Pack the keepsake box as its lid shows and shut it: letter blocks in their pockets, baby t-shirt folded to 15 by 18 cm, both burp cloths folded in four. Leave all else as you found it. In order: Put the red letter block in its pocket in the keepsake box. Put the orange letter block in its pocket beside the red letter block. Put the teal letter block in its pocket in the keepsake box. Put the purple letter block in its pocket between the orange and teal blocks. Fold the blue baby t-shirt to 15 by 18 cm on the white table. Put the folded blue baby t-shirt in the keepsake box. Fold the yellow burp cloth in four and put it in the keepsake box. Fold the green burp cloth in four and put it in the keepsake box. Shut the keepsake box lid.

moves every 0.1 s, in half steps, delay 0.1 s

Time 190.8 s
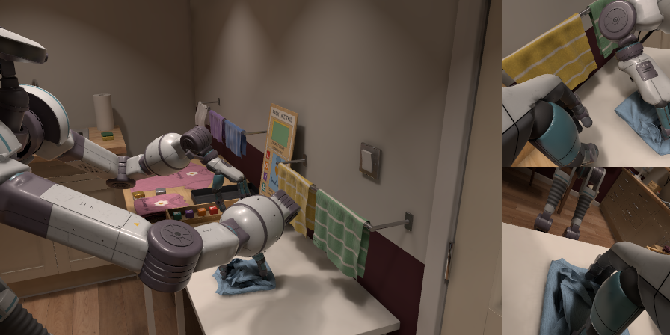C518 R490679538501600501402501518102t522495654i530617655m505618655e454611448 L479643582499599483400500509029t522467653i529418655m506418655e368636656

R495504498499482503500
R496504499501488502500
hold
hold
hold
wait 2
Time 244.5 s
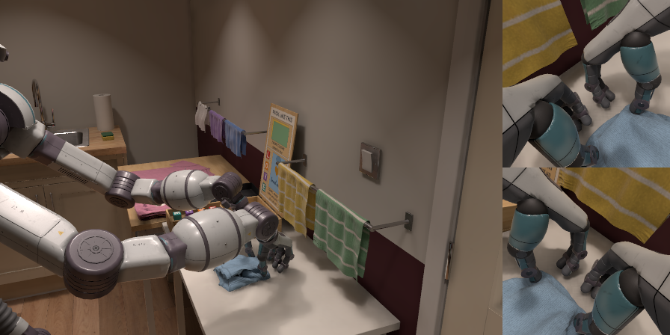C518 R512679548484598512576505564036t521530653i530586655m506586655e412619453 L503680566495598479400495500036t521470653i530414655m506414655e377643628

L500506500
R500506500t500500501 Lt500501501
Rm500501500
hold
Lt501502500
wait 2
R500506500t500502500i500498500m500498500 Lt500497500i500503500m500503500
R497506499t500505500i500495500m500495500 L499506498t500496500i500505500m500505500
R497506497 L497506499t500496500i500505500m500506500
R497506497t500504500i500495500m500495500 L496506499t500495500i500505500m500506500
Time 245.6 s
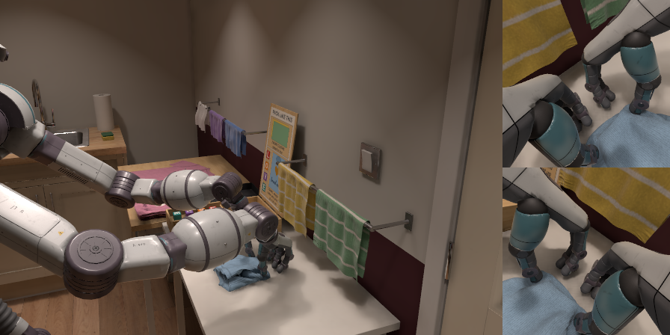C518 R512679547484598512576505564032t521531653i530584655m506584654e412619453 L503680566495598479400495500031t522468653i530416655m506417655e377643627

R497506497t500504500i500495500m500495500 L496506499i500505500m500506500
R497506497t500504500i500495500m500495500 L496506501t500496500i500505500m500506500
R497506497t500504500i500495500m500495500 L496506501t500496500i500505500m500506500
R497506499t500504500i500495500m500495500 L496506499t500496500i500505500m500506500
R497508499t500504500i500495500m500495500 L496506499t500496500i500505500m500506500
